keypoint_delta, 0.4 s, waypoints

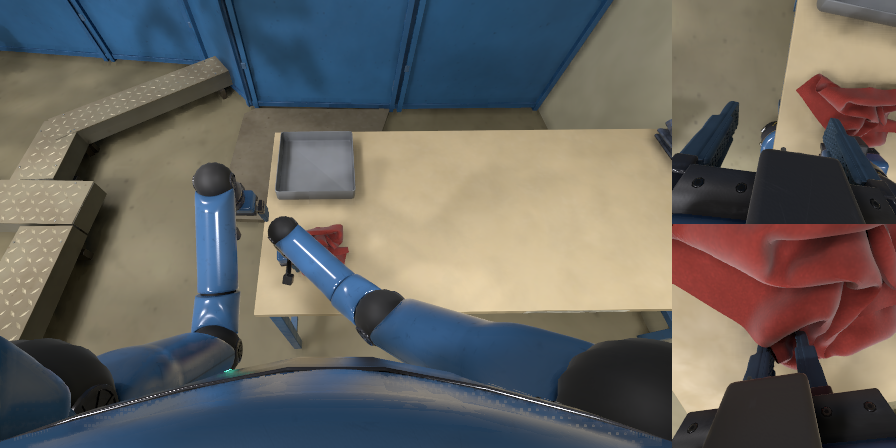R -99 870 355, 12 99 2, 99 -12 11, 26. L -239 701 430, 0 97 24, 100 0 0, 94. Base. Head 0 60. Camera 1685, 0 87 50, 100 0 0

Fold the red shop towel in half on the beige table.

R504504501506499499494501497 L500501500 B500500500 E499500
